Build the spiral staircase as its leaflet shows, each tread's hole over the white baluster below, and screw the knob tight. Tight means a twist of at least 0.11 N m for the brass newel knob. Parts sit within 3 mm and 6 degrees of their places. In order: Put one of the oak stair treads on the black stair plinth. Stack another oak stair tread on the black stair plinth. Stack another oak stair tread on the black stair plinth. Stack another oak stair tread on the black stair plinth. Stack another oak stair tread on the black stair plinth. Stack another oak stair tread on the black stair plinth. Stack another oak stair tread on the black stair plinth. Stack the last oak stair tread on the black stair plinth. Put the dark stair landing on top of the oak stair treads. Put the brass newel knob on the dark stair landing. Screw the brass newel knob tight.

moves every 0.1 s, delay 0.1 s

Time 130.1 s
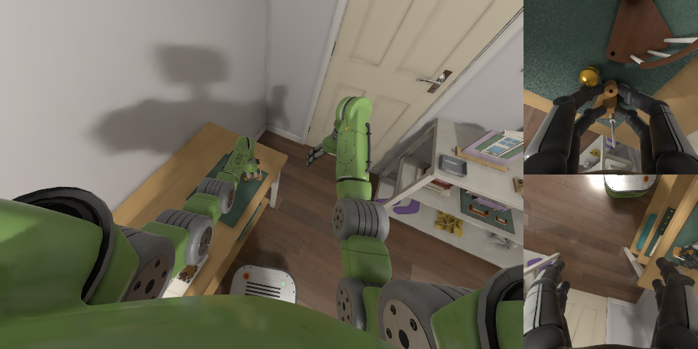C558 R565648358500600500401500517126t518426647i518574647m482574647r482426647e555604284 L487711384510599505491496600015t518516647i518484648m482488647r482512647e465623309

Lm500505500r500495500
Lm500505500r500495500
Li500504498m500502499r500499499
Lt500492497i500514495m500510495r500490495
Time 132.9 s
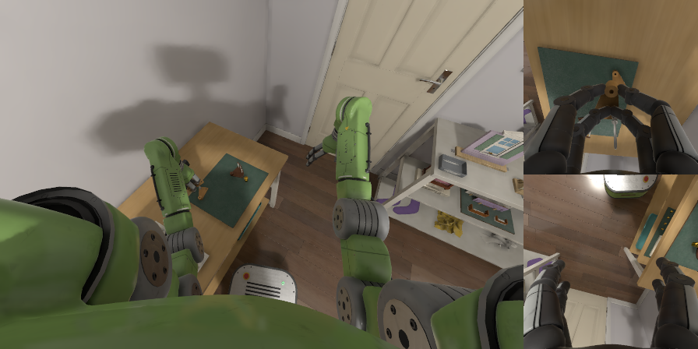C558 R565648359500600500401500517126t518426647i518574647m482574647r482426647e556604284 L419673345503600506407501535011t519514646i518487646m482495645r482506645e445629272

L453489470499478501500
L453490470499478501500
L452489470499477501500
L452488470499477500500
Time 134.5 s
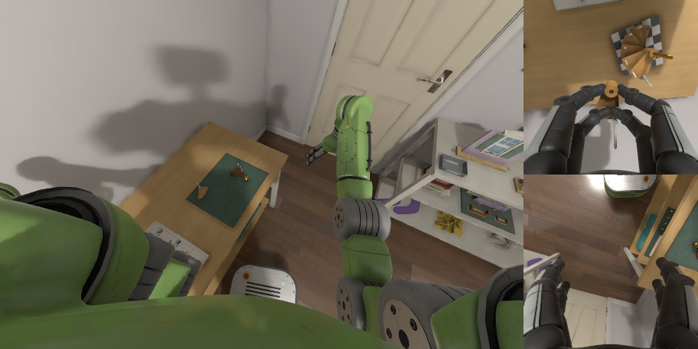C558 R565647359500600500401500517126t518426647i518574647m482574647r482426647e556603284 L336657293494600506445502417011t519514646i518487646m482495645r482506645e408617267

L473503480501487501500
L482504486501491501500
L491502492500495501500
L498500497500498501500
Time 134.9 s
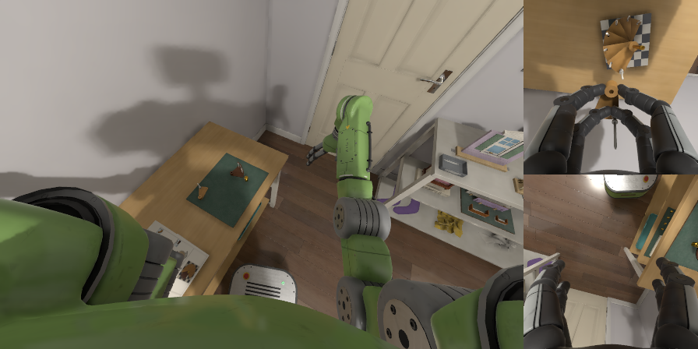C558 R566647359500600500401500517126t518426647i518574647m482574647r482426647e556603285 L325659285493600506461503408011t519514646i518487646m482495645r482506645e402616265

hold
L502499499500500501500
hold
L501500498
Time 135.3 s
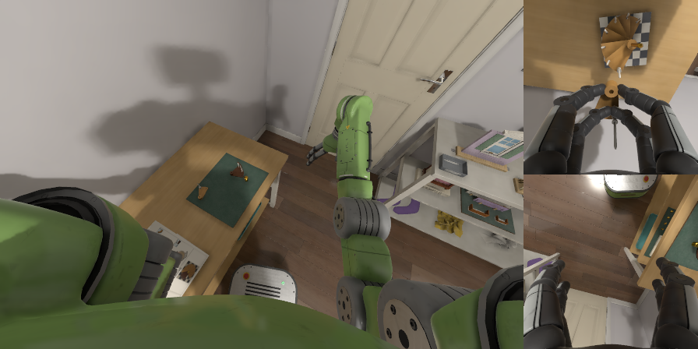C558 R566647359500600500401500517126t518426647i518574647m482574647r482426647e556603284 L325659285492600505461502408011t519514646i518487646m482495645r482506645e402617265

L505500493
L509500486
L512500481
L514500479500499500500
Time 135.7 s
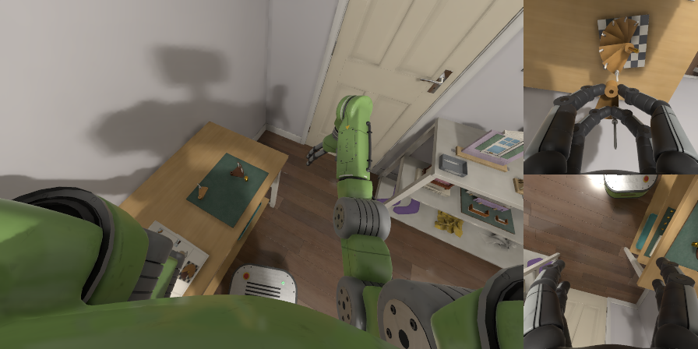C558 R566647359500600500401500517126t518426647i518574647m482574647r482426647e556603284 L327659281492600505461502408011t519514646i518487646m482495645r482506645e406619263

L514500479
L512500481
L510500485500499500500
L507500489
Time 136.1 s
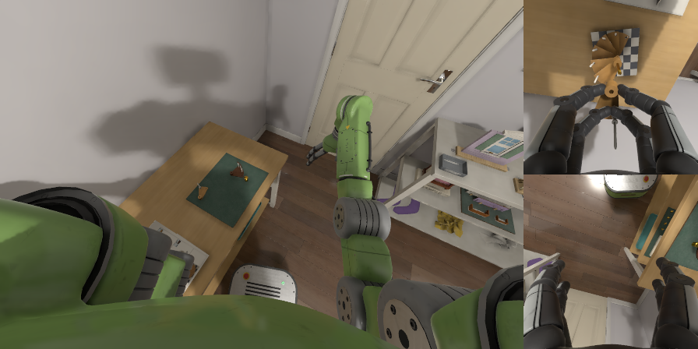C558 R566647359500600500401500517126t518426647i518574647m482574647r482426647e556603285 L332659273492599506462502407011t519514646i518487646m482495645r482506645e411621260

L505500492
L503500495
L502502497
L502504498
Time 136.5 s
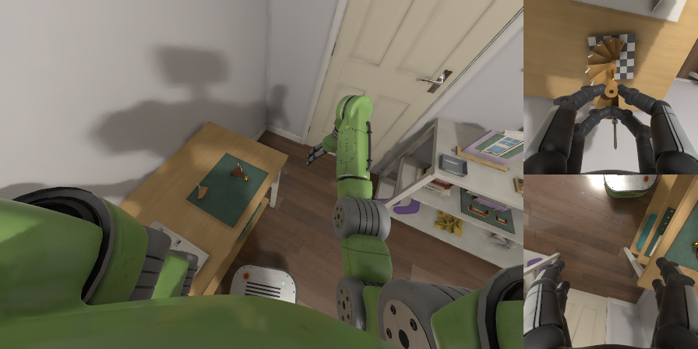C558 R565647359500600500401500517126t518426647i518574647m482574647r482426647e556603285 L334660271491599505463502407011t519514646i518487646m482495645r482506645e412621259

L501505498
L501505499
L501506499
L501508499
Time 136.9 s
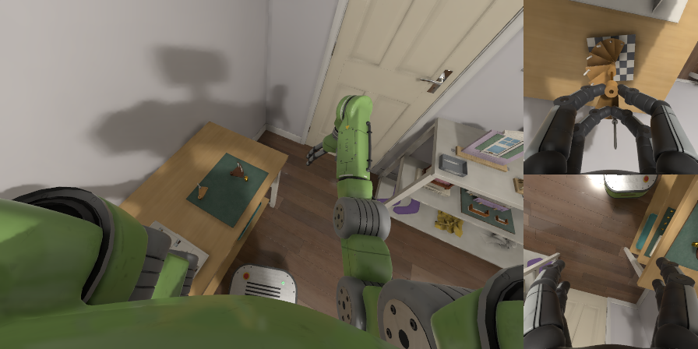C558 R566647359500600500401500517126t518426647i518574647m482574647r482426647e556603285 L334662271492600505463502407011t519514646i518487646m482495645r482506645e413622259

L500506499
L500503500
L501502499
L501501498
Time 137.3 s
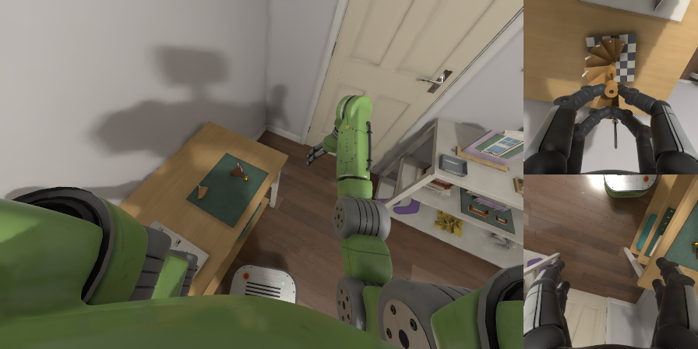C558 R566647359500600500401500517126t518426647i518574647m482574647r482426647e556603285 L334665271492600505463502407011t519514646i518487646m482495645r482506645e413624259

L502502498
L502501499
L501501499
L501501499
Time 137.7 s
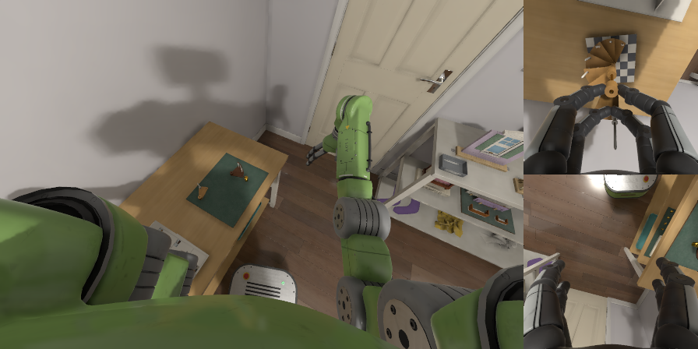C558 R566647359500600500401500517126t518426647i518574647m482574647r482426647e556603285 L334665270492600505463502407011t519514646i518487646m482495645r482506645e413624259

hold
L501500499
hold
hold
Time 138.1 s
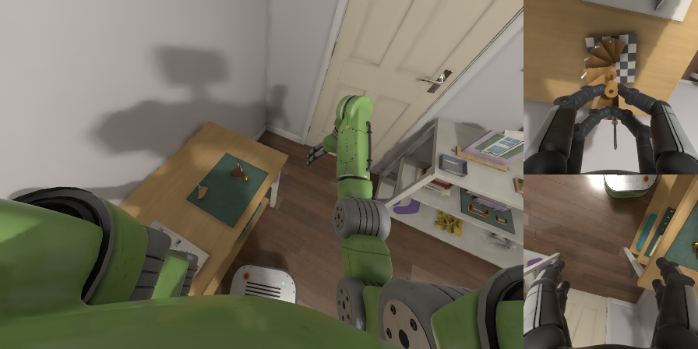C558 R566647359500600500401500517126t518426647i518574647m482574647r482426647e556603285 L334666271492600505463502407011t519514646i518487646m482495645r482506645e413624259

hold
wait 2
L502499499
hold
hold
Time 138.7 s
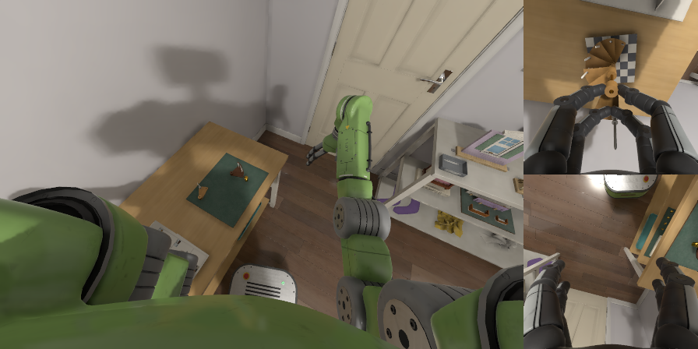C558 R566647359500600500401500517126t518426647i518574647m482574647r482426647e556603285 L335666271492600505463502407011t518514646i518487646m482495645r482506645e414624259

L501500499
L501502499
L501504499
L501504500
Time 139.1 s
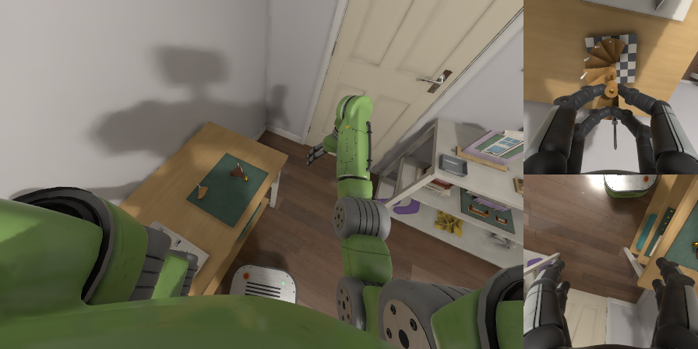C558 R566647359500600500401500517126t518426647i518574647m482574647r482426647e556603285 L334667271492600505463502407011t518514646i518487646m482495645r482506645e414625259

L501505500500502500500
L501505500500504501500
L502505500500504501500
L502506500500503500500
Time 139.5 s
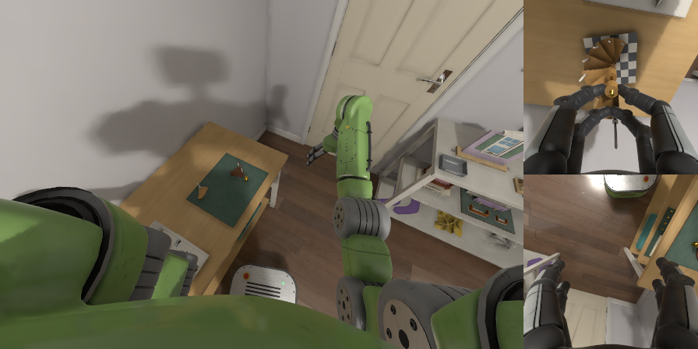C558 R566647359500600500401500517126t518426647i518574647m482574647r482426647e556603285 L334669271491599505459501409011t519515646i518487646m482495645r482506645e414626259

L501504500500502500500
hold
hold
L501505499500496500500
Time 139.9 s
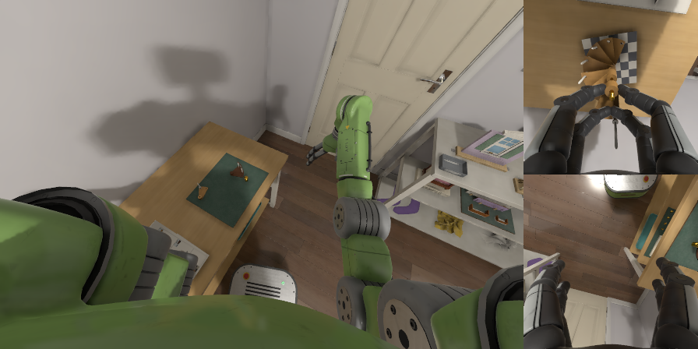C558 R566647359500600500401500517126t518426647i518574647m482574647r482426647e556603285 L334671271491599505457501410011t519515646i518487646m482495645r482506645e414626259

L501511498501494500500
L501513498501494500500
L501512498501495500500
L501509499
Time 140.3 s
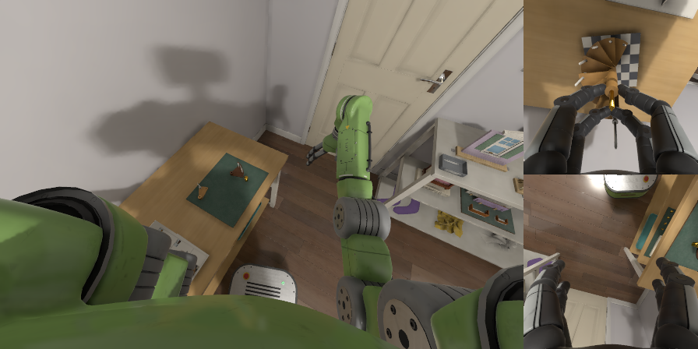C558 R566647359500600500401500517126t518426647i518574647m482574647r482426647e556603285 L334675271491599505464502407011t519515646i518487646m482495645r482506645e415628259

L501507499500499500500t500486493i500520491m500518490r500482490
Lt500495498i500507497m500506497r500494497
Lt500501500i500499500m500499500r500501500
Lt500501500m500499500r500501500
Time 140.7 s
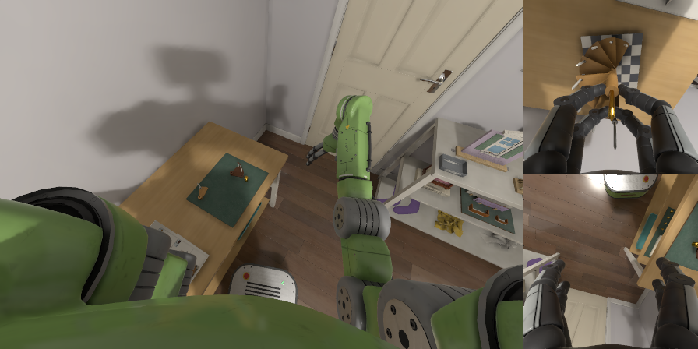C558 R566647359500600500401500517126t518426647i518574647m482574647r482426647e556603285 L334678271491600505465502406013t518516646i518486647m482494645r482507645e415629259

Lt500502500i500498500m500498500r500501500
Lt500502500i500498500m500498500r500502500
Lt500505500i500494500m500493500r500507500
Lt500507500i500494500m500487501r500512501
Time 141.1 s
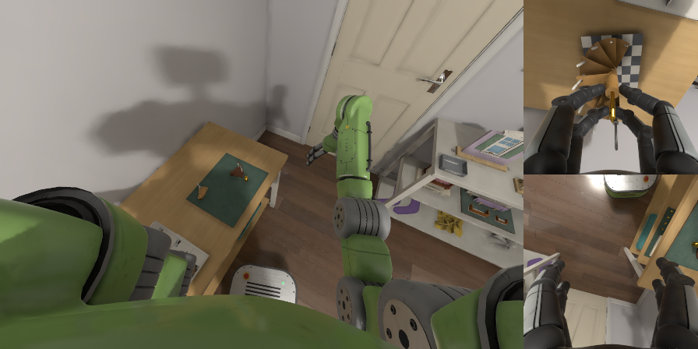C558 R566647359500600500401500517126t518426647i518574647m482574647r482426647e556603285 L334678271492600505465502406019t518519646i518484647m482491646r482509645e415629259

Lt500505500r500511501
L501499498t500501500m500491501r500508501
Lt500498500
Lr500502500
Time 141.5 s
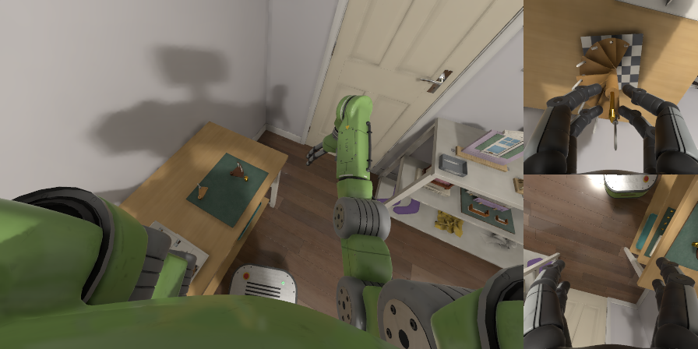C558 R566647359500600500401500517126t518426647i518574647m482574647r482426647e556603285 L334678270491599505465502406028t518523646i518479647m482479647r482520647e415629258

hold
hold
L501484499
L501468500
L502456501500502500500
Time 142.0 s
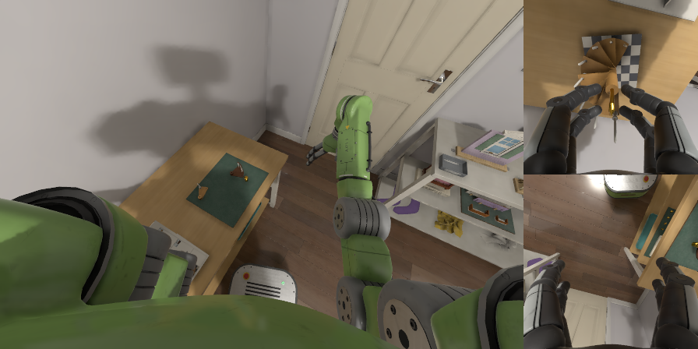C558 R566647359500600500401500517126t518426647i518574647m482574647r482426647e556603285 L335673270491599505465502406027t518522646i518479647m482479647r482521646e415628258

L504453506500505500500
L507461520499515500500
L512473534497525500500
L515487541497531501500
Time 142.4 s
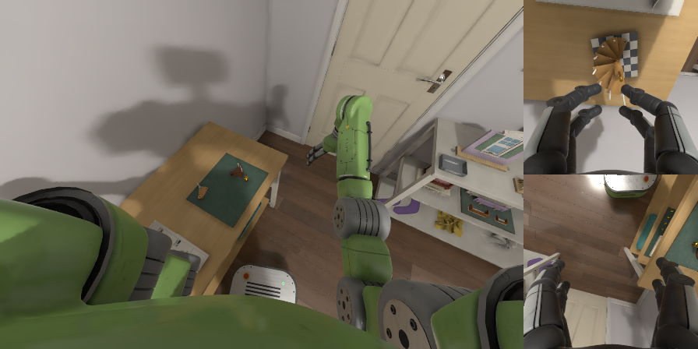C558 R565647359500600500401500517126t518426647i518574647m482574647r482426647e556603285 L337655279491599505446499416027t518522646i518479647m482479647r482521646e414620262

L516497543498533501500
L518503542498533501500
L519504540498533501500
L522506536498533501500
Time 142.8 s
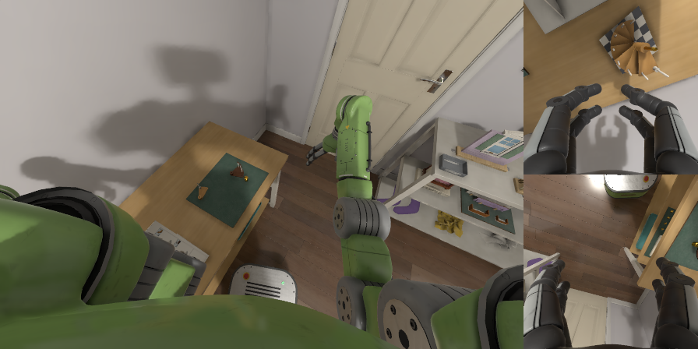C558 R565647359500600500401500517126t518426647i518574647m482574647r482426647e556603284 L344656295492600505416496446027t518522646i518479647m482479647r482521646e416619266

L525508533498533501500
L528511530498533502500
L530512528498532502500
L532514526498532501500
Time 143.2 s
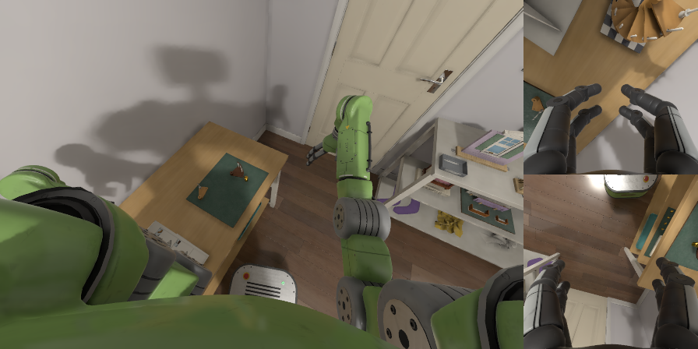C558 R565647359500600500401500517126t518426647i518574647m482574647r482426647e556603284 L356661311492600505400492499027t518522646i518479647m482479647r482521646e424621271

L533515524498533501500
L532515523498533501500
L531514523498533501500
L531514522498532501500
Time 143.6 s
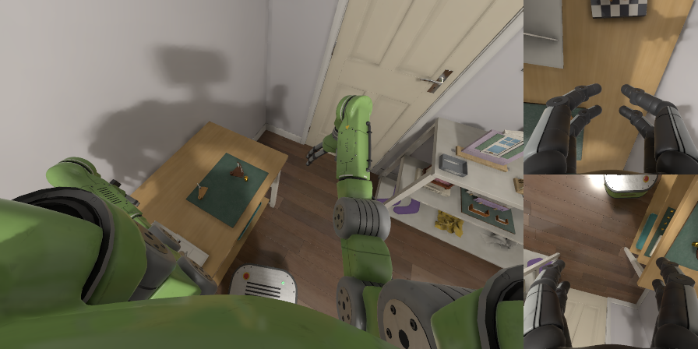C558 R565647359500600500401500517126t518426647i518574647m482574647r482426647e556603284 L369667322493600504412492547027t518522646i518479647m482479647r482521646e431623271

L531515521498532501500e514501500
L531515521499533501500
L531514521499533501500
L530515520498532501500
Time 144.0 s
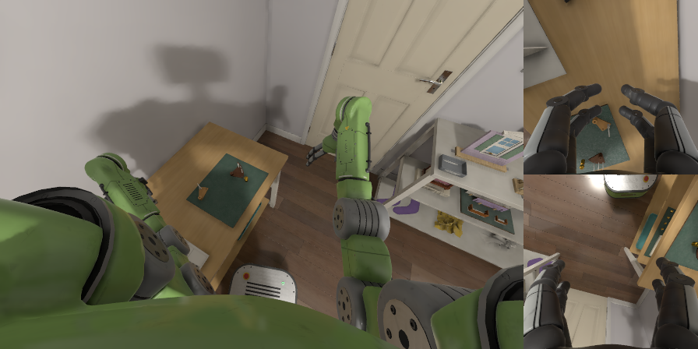C558 R565648359500600500401500517126t518426647i518574647m482574647r482426647e556603284 L383675332493600505445492584027t518522646i518479647m482479647r482521646e437625272

L530515519498532501500
L531515517499533501500
L533515515499533501500
L535515511499533501500
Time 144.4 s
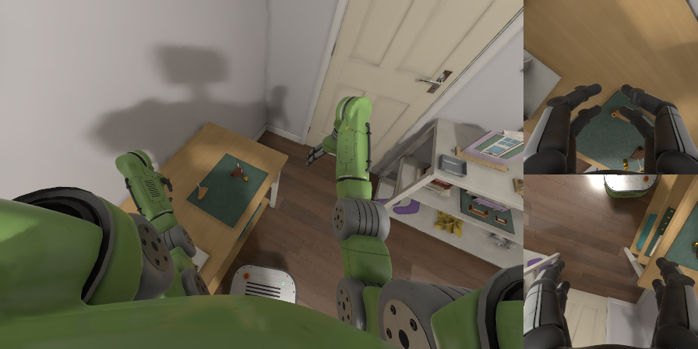C558 R565648359500600500401500517126t518426647i518574647m482574647r482426647e556603284 L394681339494600504486495599027t518522646i518479647m482479647r482521646e440626272

L537515508499533501500
L539515507499533501500
L538516506499532501500
L535515505499529501500
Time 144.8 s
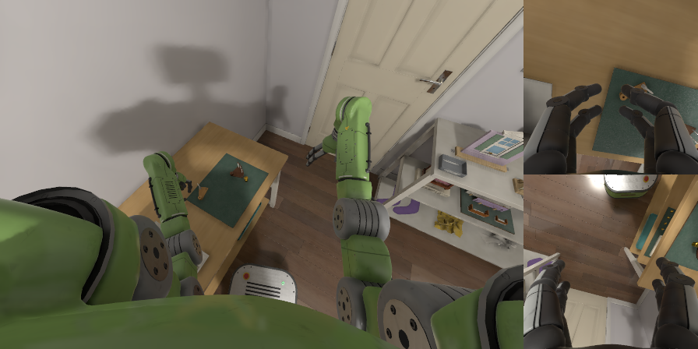C558 R565648359500600500401500517126t518426647i518574647m482574647r482426647e556603284 L412689344494600505540498592027t518522646i518479647m482479647r482521646e446628269

L530513504499525501500
L523510504499519500500
L516509502499514500500
L508506500500508500500
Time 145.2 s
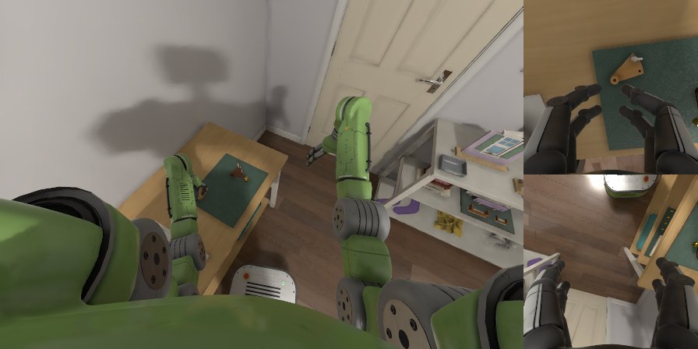C558 R565648359500600500401500517126t518426647i518574647m482574647r482426647e556603284 L422694345494600504566501575027t518522646i518479647m482479647r482521646e448629269

hold
L500499499
hold
hold
hold
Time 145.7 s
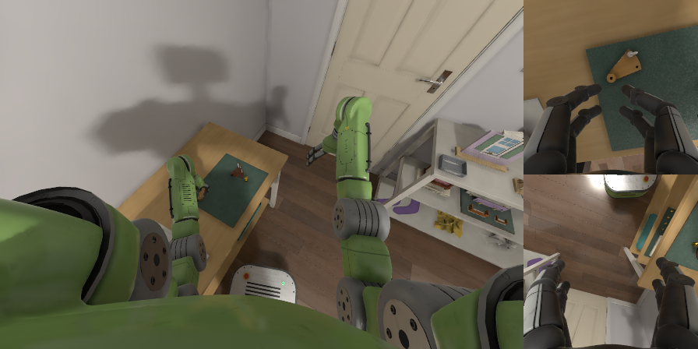C558 R565648359500600500401500517126t518426647i518574647m482574647r482426647e556603284 L423695345494600505567500574027t518522646i518479647m482479647r482521646e448629268

hold
hold
L499499499
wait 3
L501508501500499500500
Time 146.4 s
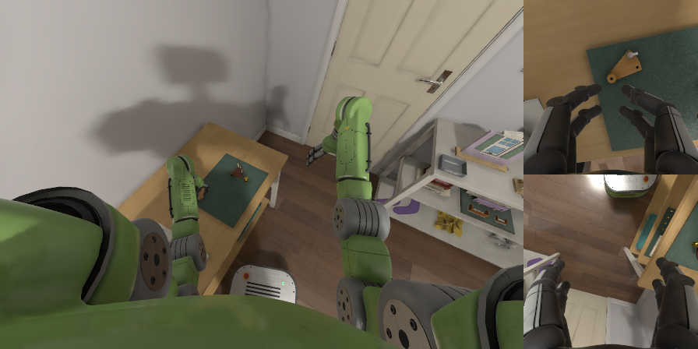C558 R565648359500600500401500517126t518426647i518574647m482574647r482426647e556603284 L423695345494600505567500574027t518522646i518479647m482479647r482521646e448629268

L501518502
L501524501
L501525500
L500522499
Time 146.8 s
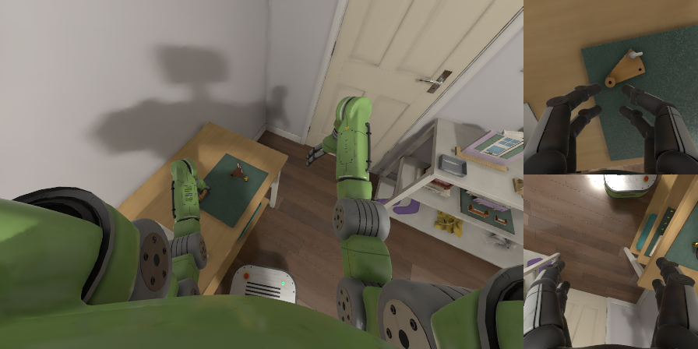C558 R565648359500600500401500517126t518426647i518574647m482574647r482426647e556603284 L423704346495600504567501574027t518522646i518479647m482479647r482521646e448632270

L500517499t500498500i500502500m500502500r500498500
L501513498i500504499m500505499r500496499
L501509499t500493498i500512496m500513496r500488496
L500504499t500499500i500502499m500503499r500498499
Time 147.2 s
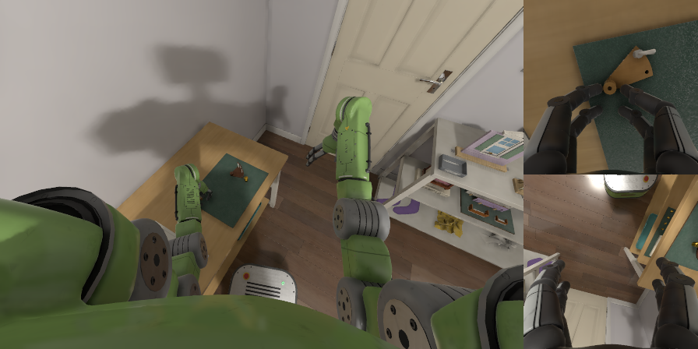C558 R565648359500600500401500517126t518426647i518574647m482574647r482426647e556603284 L423710346495600504567500574023t518520646i518481646m482481646r482519646e448633270

L500501499i500498501m500497501r500502501
Li500494502
Lt500499501i500499502m500500502r500501502
Lt500496501i500504501m500504501r500497501
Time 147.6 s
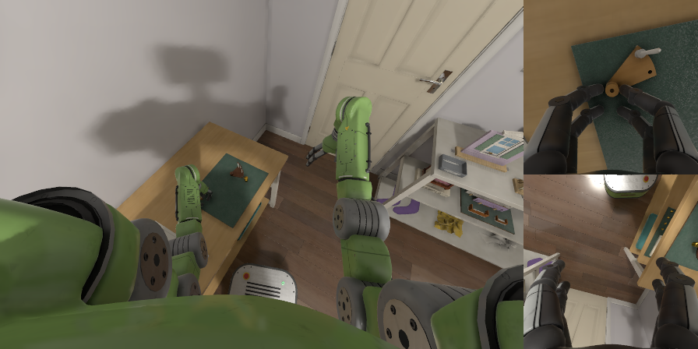C558 R565648359500600500401500517126t518426647i518574647m482574647r482426647e556603284 L423711346494600505567500574022t518519646i518481646m482482646r482518646e447634270

Li500505500m500505500r500496500
Lt500495500i500506500m500506500r500495500
Li500503500m500506500r500494500
Lt500499500i500501500m500506500
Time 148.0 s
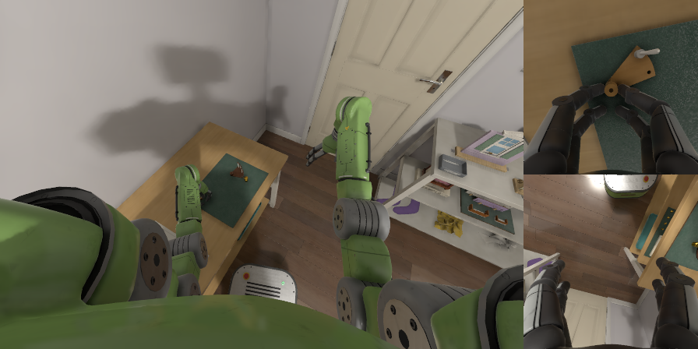C558 R565648359500600500401500517126t518426647i518574647m482574647r482426647e556603284 L423711346494600505567500574015t518515647i518485648m482488647r482513647e447634270

Lt500500499i500501499m500506499r500494500
Lm500506499r500494500
Lr500494500
Lt500495499i500507498m500505498r500495498
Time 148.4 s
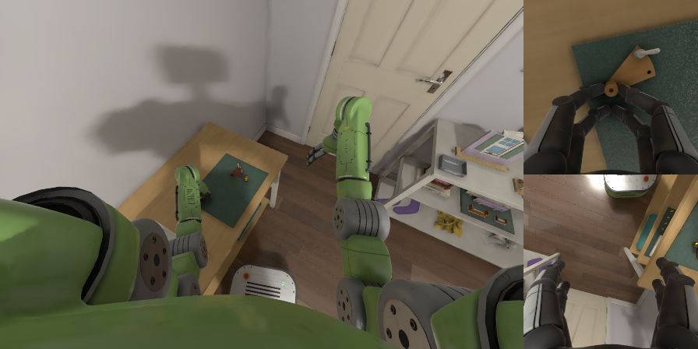C558 R565648359500600500401500517126t518426647i518574647m482574647r482426647e556603284 L423711346494600505567500574016t518516647i518484647m482494647r482508647e447634270

Lt500487495i500518493m500514492r500485492
Lt500481492i500527487m500524486r500477485
Lt500480490i500528485m500525484r500475484
Li500528485m500525485
hold
